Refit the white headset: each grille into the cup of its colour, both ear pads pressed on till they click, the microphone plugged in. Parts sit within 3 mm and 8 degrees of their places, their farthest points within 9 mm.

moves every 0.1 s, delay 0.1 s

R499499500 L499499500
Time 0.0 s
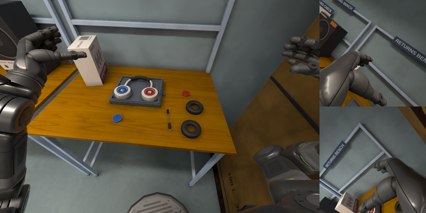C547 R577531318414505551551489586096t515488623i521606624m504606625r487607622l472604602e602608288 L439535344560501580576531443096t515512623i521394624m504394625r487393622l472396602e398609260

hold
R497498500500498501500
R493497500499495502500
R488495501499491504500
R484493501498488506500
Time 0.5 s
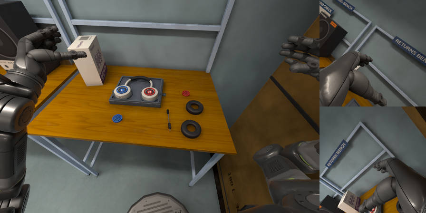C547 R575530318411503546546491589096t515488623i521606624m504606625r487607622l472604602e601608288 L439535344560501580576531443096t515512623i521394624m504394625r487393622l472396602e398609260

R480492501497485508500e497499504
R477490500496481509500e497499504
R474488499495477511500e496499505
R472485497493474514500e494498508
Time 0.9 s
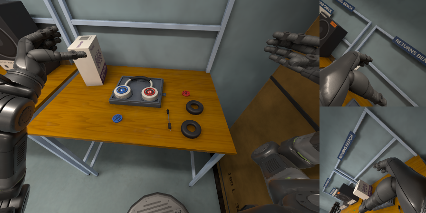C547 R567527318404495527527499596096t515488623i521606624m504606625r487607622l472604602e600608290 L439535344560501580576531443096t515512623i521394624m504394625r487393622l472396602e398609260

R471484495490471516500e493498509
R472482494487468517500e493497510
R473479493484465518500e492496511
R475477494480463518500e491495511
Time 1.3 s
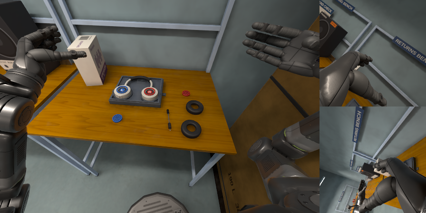C547 R555518314406471484478517596096t515488623i521606624m504606625r487607622l472604602e597606294 L439535344560501580576531443096t515512623i521394624m504394625r487393622l472396602e398609260

R477474495476461519500e490495512
R481473498472459519500e489495513
R485472504467457518500e489495513
R487470512463455517500e488494513
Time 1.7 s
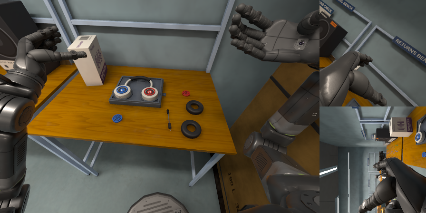C547 R548506312436437456426534558096t515488623i521606624m504606625r487607622l472604602e593604299 L439535344560501580576531443096t515512623i521394624m504394625r487393622l472396602e399609260

R488471521459454515500e488493513
R486473532455453513500e487493514
R483477544451452511500e487493514
R477483555449452509500e486492513
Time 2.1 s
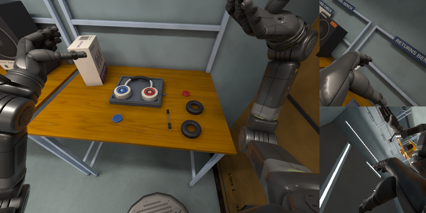C547 R545494325476406476406529481096t515488623i521606624m504606625r487607622l472604602e588601305 L439535344560501580576531443096t515512623i521394624m504394625r487393622l472396602e399609260

R469492566445451506500e486491513
R466499568445453505500e489491511
R473500561447456505500e495492508 L500500498
R486498547452461507500e503492504
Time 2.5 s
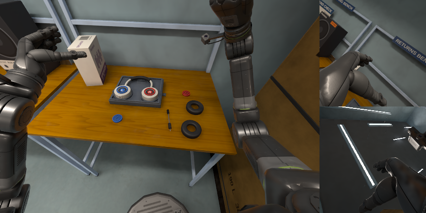C547 R533493354481409536440482422096t515488623i521606624m504606625r487607622l472604602e584597309 L440536344560501580576531443096t515512623i521394624m504394625r487393622l472396602e399609260

R494498538454463508500e508492501
R493503534455464507500e511493500
R490508531455465506500e512493499
R490511524456469505500e515493497
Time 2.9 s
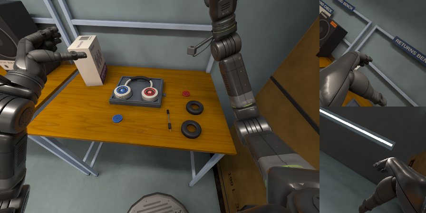C547 R529496371461441571484429432096t515488623i521606624m504606625r487607622l472604602e587594310 L440536344560501580576531443096t515512623i521394624m504394625r487393622l472396602e399609260

R492509510460474502500e520492495
R492510496463476498500e524491492
R488514484465477494500e526490491
R482519478467480489500e524487492
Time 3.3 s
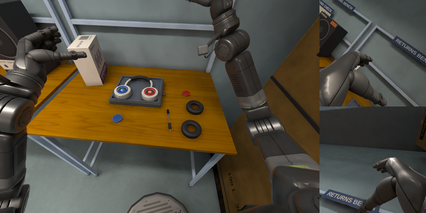C547 R524502372435481574500403475096t515488623i521606624m504606625r487607622l472604602e596590308 L440535344560501580576531443096t515512623i521394624m504394625r487393622l472396602e399609260

R476523476472485483500e522482495
R473523478479491477500e519474500
R476524482485497473500e517469502
R482525486489501471500
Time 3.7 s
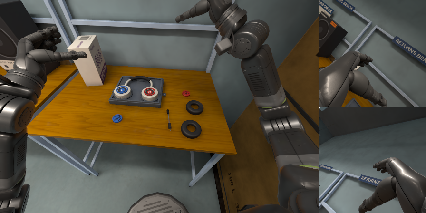C547 R515512365425518564479402503096t515488623i521606624m504606625r487607622l472604602e601585307 L439535344560501580576531443096t515512623i521394624m504394625r487393622l472396602e399609260

R491526488490504472500
R499527489491505473500
R505526490491505475500
R510524490492505477500e512475496
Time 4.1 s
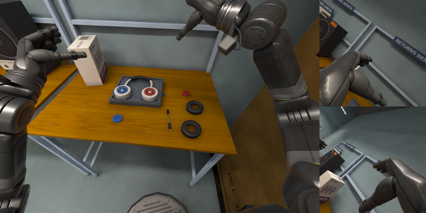C547 R513526360444556562443421520096t515488623i521606624m504606625r487607622l472604602e608571307 L440536344560501580576531443096t515512623i521394624m504394625r487393622l472396602e399609260

R513522491492506479500e512476495
R515521491493507481500
R516518492494506483500
R516515492495505485500
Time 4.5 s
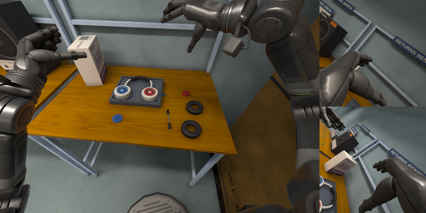C547 R518534357464572560428438531096t515488623i521606624m504606625r487607622l472604602e611564305 L440536344560501580576531443096t515512623i521394624m504394625r487393622l472396602e399609260

R516512493495505487500e507487495
R514510493496505489500e507488495
R511507494497504492500
R508505496498503494500
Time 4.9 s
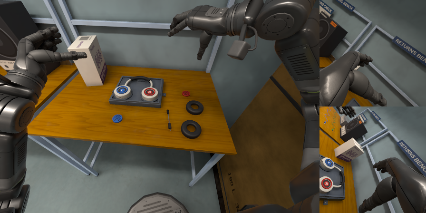C547 R526540354482581556421454540096t515488623i521606624m504606625r487607622l472604602e614559303 L440536344560501580576531443096t515512623i521394624m504394625r487393622l472396602e399609260

R505503497498502496500
R503501498
hold
hold
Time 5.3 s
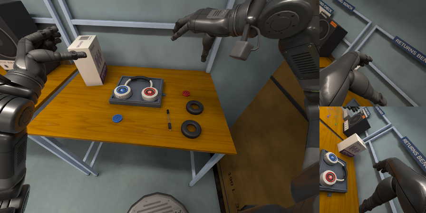C547 R527541354486582555420458543096t515488623i521606624m504606625r487607622l472604602e614558303 L440536344560501580576531443096t515512623i521394624m504394625r487393622l472396602e399609260

hold
hold
hold
R499498498
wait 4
B501507496
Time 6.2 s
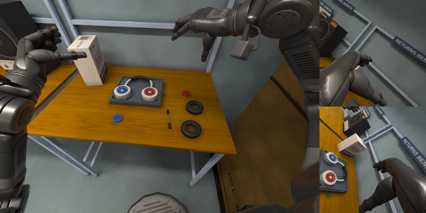C547 R527541354486582555420458543096t515488623i521606624m504606625r487607622l472604602e614558303 L440536344560501580576531443096t515512623i521394624m504394625r487393622l472396602e399609260

B502518490
B504532483
B505544477
B506555472
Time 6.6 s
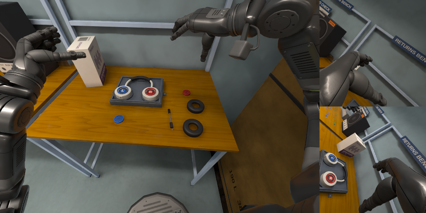C547 R526541353486582555420457543096t515488623i521606624m504606625r487607622l472604602e612558304 L438535344560501580576531443096t515512623i521394624m504394625r487393622l472396602e396609259

B507561468
B509564466
B509564465
B508561468
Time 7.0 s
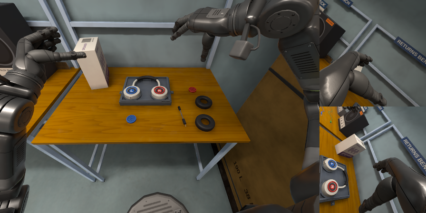C547 R527541354486582555420458542096t515488623i521606624m504606625r487607622l472604602e617558306 L439535344560501580576531443096t515512623i521394624m504394625r487393622l472396602e402609259

L502499501 B507557470
B506549474
B504538480
B503525487
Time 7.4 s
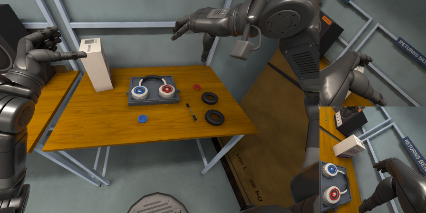C547 R527541354486582555420458543096t515488623i521606624m504606625r487607622l472604602e616558303 L440536344560501580576531443096t515512623i521394624m504394625r487393622l472396602e400609260

B501511494
hold
hold
hold
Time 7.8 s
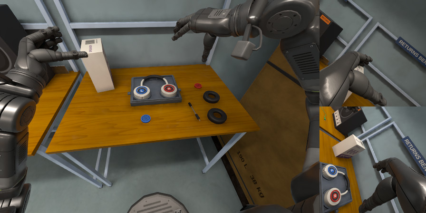C547 R528541354486582555420458543096t515488623i521606624m504606625r487607622l472604602e615558302 L440535344560501580576531443096t515512623i521394624m504394625r487393622l472396602e399609261

hold
hold
hold
hold
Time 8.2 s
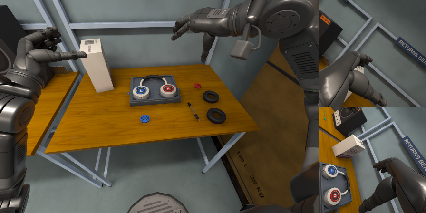C547 R527541354486582555420458543096t515488623i521606624m504606625r487607622l472604602e615558303 L440536344560501580576531443096t515512623i521394624m504394625r487393622l472396602e399609260

hold
hold
Ri499500500m500495500r500499500
Ri497500500m500471496r500482501l500495503
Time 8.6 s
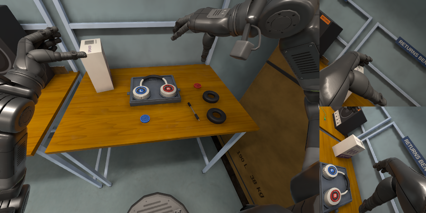C547 R527541354486582555420458543096t515488623i521606624m504606625r487607622l472604602e614558303 L440535344560501580576531443096t515512623i521394624m504394625r487393622l472396602e398609260

Ri496500500m501447477r501452490l503467506
Ri495500500m502448460r502438461l507440489
Rm502469456r502457449l507443460
Rr501483462l502471455
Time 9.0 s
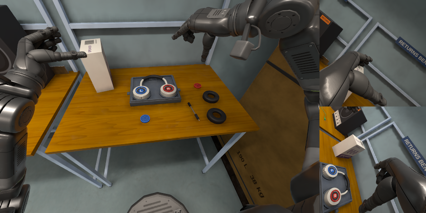C547 R527541354486582555420458543073t515488623i516605624m506546587r489542586l478544591e614558303 L440535344560501580576531443096t515512623i521394624m504394625r487393622l472396602e399609260

Rm500499489r501498481l500496471
Rm500500496l500502489
Rr500500495l501500496
Rr500500498
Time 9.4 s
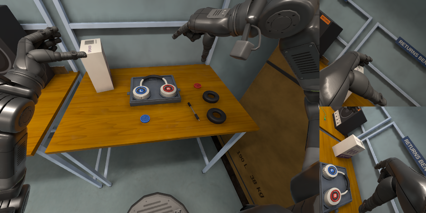C547 R527541354486582555420458543072t515488623i515605624m506544575r490540568l478539561e614558303 L440535344560501580576531443096t515512623i521394624m504394625r487393622l472396602e399609260

hold
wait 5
R503505504500500499500t500501500i500496501
R506512510499500498500t500506502i500488502
R511520517499500496500t500512501i500490501
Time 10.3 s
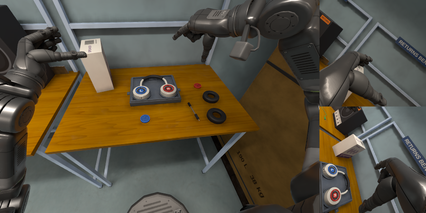C547 R528543355487582555420458543070t515489623i515603624m506544574r490540566l479539560e615558303 L440535344560501580576531443096t515512623i521394624m504394625r487393622l472396602e399609260

R514525521498500496500t500514501i500493501
R517531526498501495500i500495500
R519535530498501494500t500502501i500493501l500500499
R520538532498501493500t500512501i501481500m500500498r500501498l500500498
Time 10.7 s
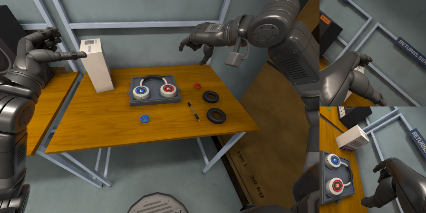C547 R535555365493585552417466544050t515503625i515590626m506544574r490540566l479539560e617563299 L440535344560501580576531443096t515512623i521394624m504394625r487393622l472396602e399609260

R521539533498500493500t500499500i500501500m500499500r500501500l501500500
R521540533498500493500t500509500i500495500m500500499r500500499l500500499
R521540533498501493500t500496499i500508499m500500501r500500501l500500501
R520539533498501493500i500504499
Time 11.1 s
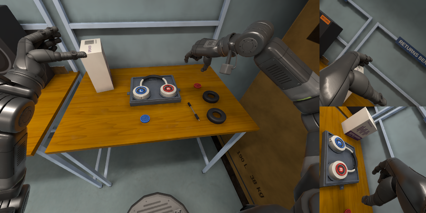C547 R544572378501587549415475546040t515509625i515584626m506544573r490540565l479539559e617567298 L440535344560501580576531443096t515512623i521394624m504394625r487393622l472396602e398609260

R520539533497501493500
R520539533497501493500
R520539533498501493500
R521539533498500493500
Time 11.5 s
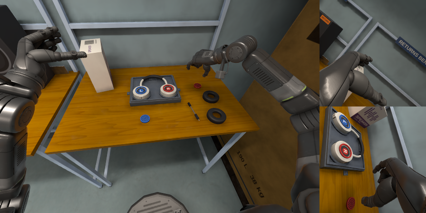C547 R553588392510588546413485548047t515504625i515589625m506544574r490540566l478539560e614571301 L440535344560501580576531443096t515512623i521394624m504394625r487393622l472396602e399609260

R521539532498500493500e487507510
R520538531498501493500e485506512
R518536528499501494500
R514532524499501495500
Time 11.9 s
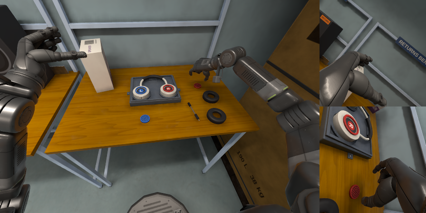C547 R561604404518589543413495548047t515504625i515589625m506544574r490540566l478539560e608574306 L440535344560501580576531443096t515512623i521394624m504394625r487393622l472396602e398609260

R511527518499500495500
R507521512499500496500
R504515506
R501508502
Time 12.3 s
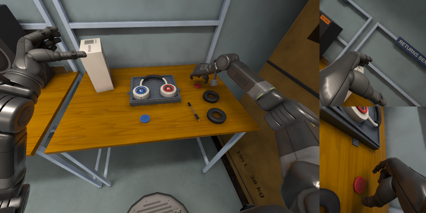C547 R565613410522589541413500548047t515504625i515589625m506544574r490540566l478539560e603576309 L440535344560501580576531443096t515512623i521394624m504394625r487393622l472396602e399609260

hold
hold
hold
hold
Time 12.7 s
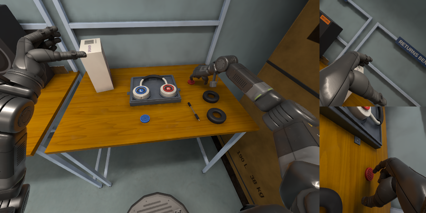C547 R565614410523588541413500549047t515504625i515589625m506544574r490540566l478539560e603577309 L440535344560501580576531443096t515512623i521394624m504394625r487393622l472396602e398609260

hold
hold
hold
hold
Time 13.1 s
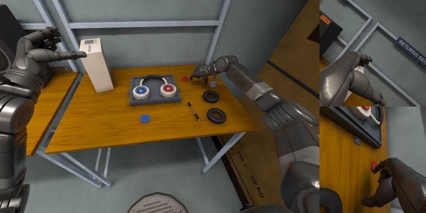C547 R565614410522588541413500549047t515504625i515589625m506544574r490540566l478539560e603577309 L440535344560501580576531443096t515512623i521394624m504394625r487393622l472396602e399609260

R494498505500503500500
R487498513500505500500
R479498522500508500500
R475499526500509499500
R473499528500510499500
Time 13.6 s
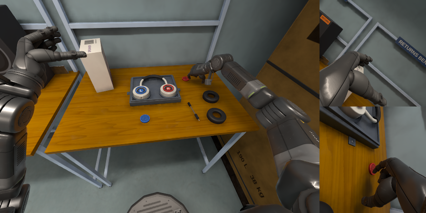C547 R560614416525589539417500555047t515504625i515589625m506544574r490540566l478539560e593576315 L440535344560501580576531443096t515512623i521394624m504394625r487393622l472396602e398609260

R475499526501510499500
R481498520501508500500
R487498514501505500500
R494498508501503500500
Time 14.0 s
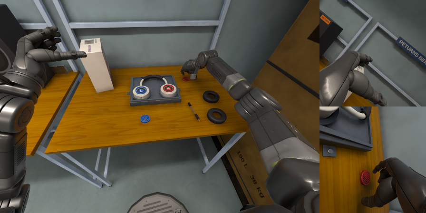C547 R552614425530588536423500564047t515504625i515589625m506544574r490540566l478539560e581574321 L440535344560501580576531443096t515512623i521394624m504394625r487393622l472396602e399609260

hold
R500499499
hold
hold
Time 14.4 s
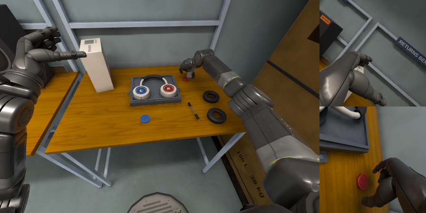C547 R551614427531588535425500566047t515504625i515589625m506544574r490540566l478539560e577573322 L440535344560501580576531443096t515512623i521394624m504394625r487393622l472396602e399609260

hold
hold
R500499499
hold
R500499499
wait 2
R499508502
R497517504
R497520504
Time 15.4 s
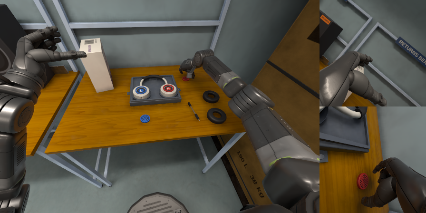C547 R551617428531588536425500566047t515504625i515589625m506544574r490540566l478539560e575574323 L440535344560501580576531443096t515512623i521394624m504394625r487393622l472396602e399609260

R497515503
R499509501
R500506499i500501500
hold
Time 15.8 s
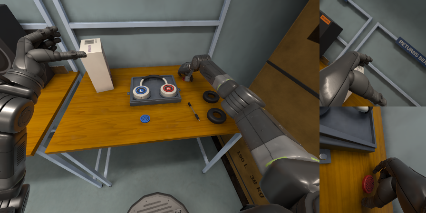C547 R550621430531588536425500566049t514503624i515589625m506544574r490540566l478539560e572575324 L440535344560501580576531443096t515512623i521394624m504394625r487393622l472396602e399609260

hold
R501504500t502503500i501497500
R502502499t502508500i501491500
R502502499t502512500i501487500
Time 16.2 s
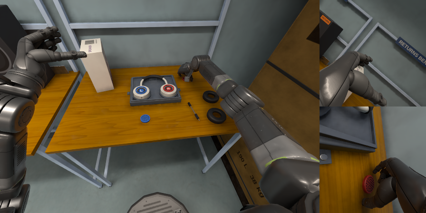C547 R549621430531588536425499566048t513503624i514588625m506544574r490540566l478539560e571574324 L440535344560501580576531443096t515512623i521394624m504394625r487393622l472396602e399609260

Rt502512500i501487500
Rt502512500i501487500
Rt502511500i501488500
Rt502510500i501490500
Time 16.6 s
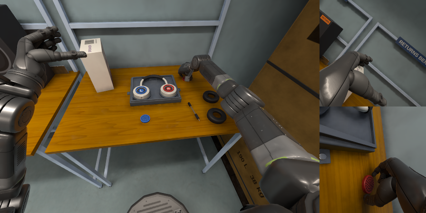C547 R550621430531588536425499566033t513513624i515577625m506544574r490540566l478539560e572574323 L440535344560501580576531443096t515512623i521394624m504394625r487393622l472396602e399609260

Rt501509500i500495500
Rt502501500i501496499
Rt502504499i502491498m500500498r500500498l500500498
Rt502508498i502487497m500500497r500500497l501500497
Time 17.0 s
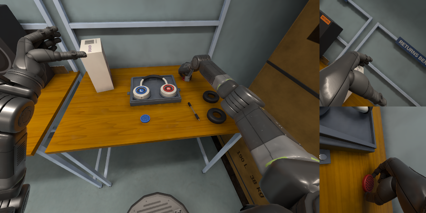C547 R549621430531588536425499566026t513518624i514574625m506544574r490540566l478539560e572574323 L440535344560501580576531443096t515512623i521394624m504394625r487393622l472396602e399609260

R501499497m500500497
R500492495t502511499i501487498m500500497r500500497l501501497
R497481493499498500500m500500497r500500497
R494468490500496500500
